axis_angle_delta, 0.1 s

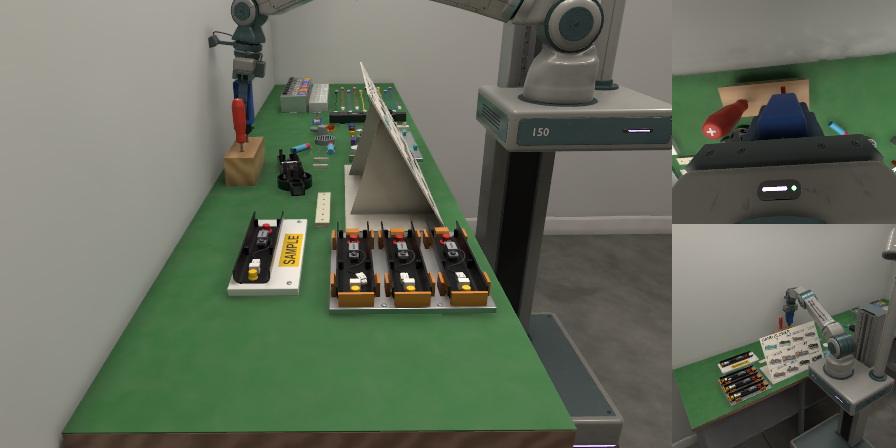R -92 -720 163, 0 -14 -99, -100 1 0, 42. Base. Camera 1287 -482 446, -91 -1 -40, 0 100 -1

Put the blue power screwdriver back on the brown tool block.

position: 0.1 -0.1 0.1; rotation: -0.98 0.00 0.19 0.1; gripper: 3.2
base: 0.0 0.0 0.0
